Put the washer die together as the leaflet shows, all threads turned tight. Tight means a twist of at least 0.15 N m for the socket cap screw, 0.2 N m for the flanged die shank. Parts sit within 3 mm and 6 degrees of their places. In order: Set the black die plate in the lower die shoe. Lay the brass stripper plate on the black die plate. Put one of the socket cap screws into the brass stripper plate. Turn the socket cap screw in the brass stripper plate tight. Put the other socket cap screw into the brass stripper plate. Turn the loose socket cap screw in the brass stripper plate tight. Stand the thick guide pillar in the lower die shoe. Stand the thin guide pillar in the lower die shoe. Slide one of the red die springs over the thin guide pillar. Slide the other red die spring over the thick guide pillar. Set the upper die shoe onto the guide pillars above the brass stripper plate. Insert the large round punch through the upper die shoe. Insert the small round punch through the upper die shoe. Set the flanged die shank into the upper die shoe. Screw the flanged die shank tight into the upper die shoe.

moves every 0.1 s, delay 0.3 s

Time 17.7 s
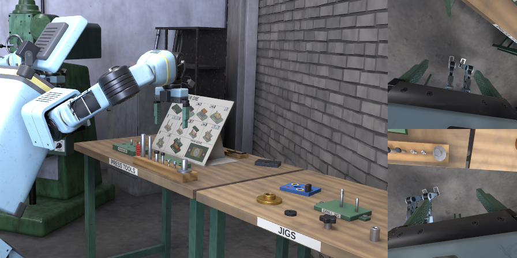C509 R480566696500600500580500440110e445526629 L351565807501600500580500440110e280529832

hold
R500497500 L500497500e503505503
R500491500e503498499 L500491500e509512508
R500483500e505494498 L500484500e513512510
R500477500e504487498 L500477500501500500500e515507508
R500473499501500500500e502482499 L500472499e515501505
R500473499e501480500 L500472499e513497502
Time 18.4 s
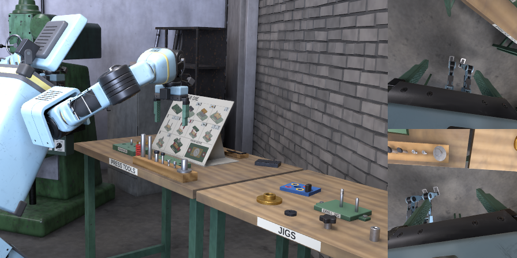C509 R480563696500600500580500440110e445526629 L351562807501600500580499440110e282531833

R499475500e501480500 L500475500500500500500e509492500
R500479500e502481500 L500479500e503486499
R500479500e501480500 L500480500e499481497
R500481500e501481500 L500481500e498481497
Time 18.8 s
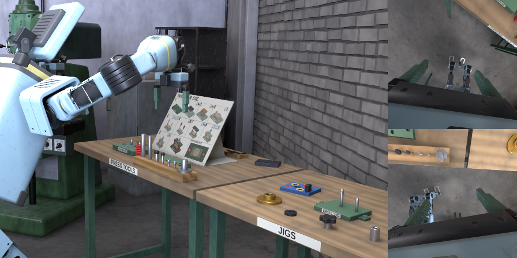C509 R480551696500600501580501440110e446518629 L351550807501600501580500440110e288532835

R500484501e502482500 L500484500e498483497
R501490501499500500500e503486500 L501490501e496486497
R501498501 L501499501499500500500
hold
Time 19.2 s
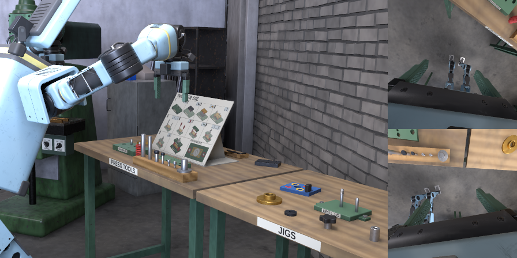C509 R480542696500600501580501440110e447510629 L351542807501600501580500440110e288525834

hold
hold
hold
B501499500
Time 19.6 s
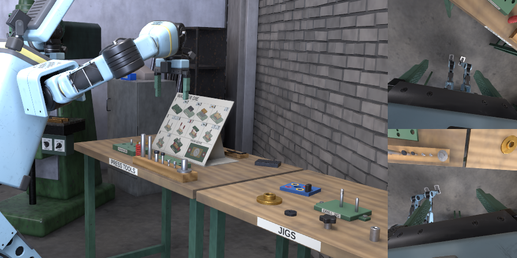C509 R480541696500600500580500440110e448507629 L351541807501600500580499440110e287522834

B506496503
B514491507
B523485511
L504501502500500501500 B531479514
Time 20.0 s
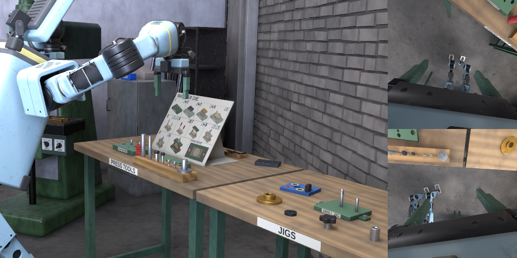C509 R480541696500600500580500440110e448507629 L351541807501600500580499440110e288522834

B538474517
B544471520
B549469522
B552467523
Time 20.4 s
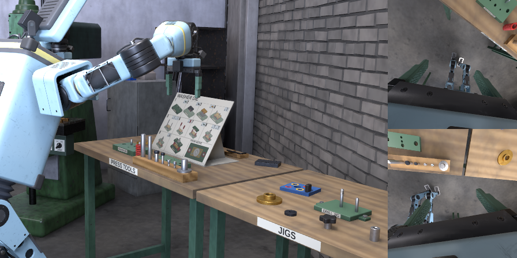C509 R493541706500600500582500443110e460507636 L360541812501600500582500443110e294522836

L500500501 B553466524
B552466524
B550467523
B547469521
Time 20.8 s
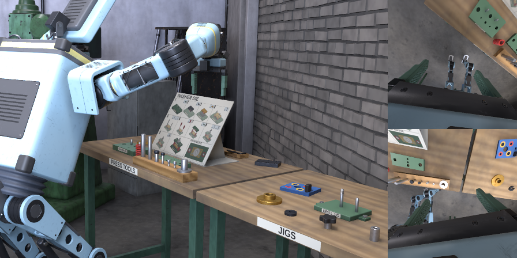C509 R516541727500600500586500449110e487507654 L376541824501600500586500448110e309522842

B541473519
B536477516
B528482513
B520487509
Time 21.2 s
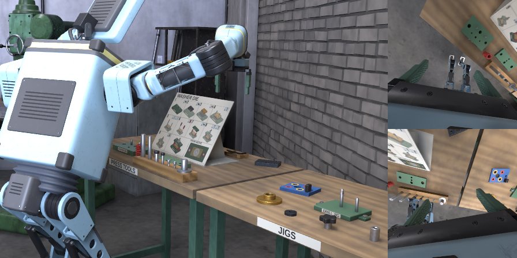C509 R539541748500600500589500455110e515507674 L393541836500600500589500454110e324521850

B511492506
hold
hold
hold
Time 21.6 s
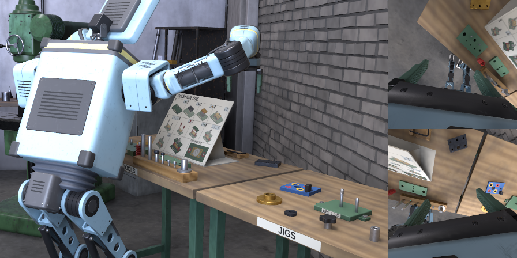C509 R549541761500600500591500458110e530507688 L401541843500600500591500458110e332521855

hold
hold
hold
hold
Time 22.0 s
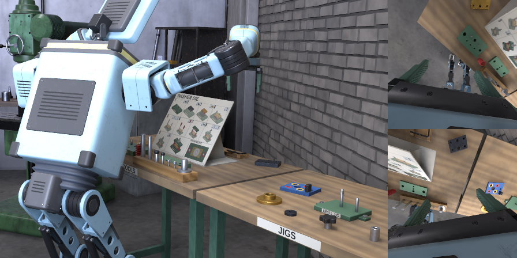C509 R549540761500600500591500458110e531507688 L400540842500600500591500458110e332521855

hold
R507510506500510500500
R515521513500521500472
R523532519500531500500
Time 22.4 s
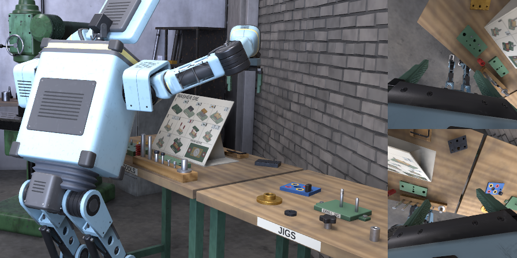C509 R549541761500600500591500458110e532507688 L400541843500600500591500458110e332521855

R528538523500538500500
R531542525500542500500
R532543526500543499500
R532542526500543499500
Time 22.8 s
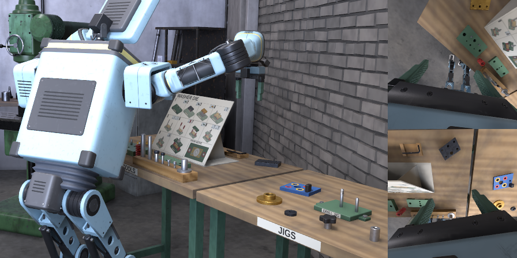C509 R556551767500600500571500430083e533505693 L400541843500600500591500458110e333521855

R531542526500542499500
R529542524501539499500
R526541521501535499500
R520541516501527499500
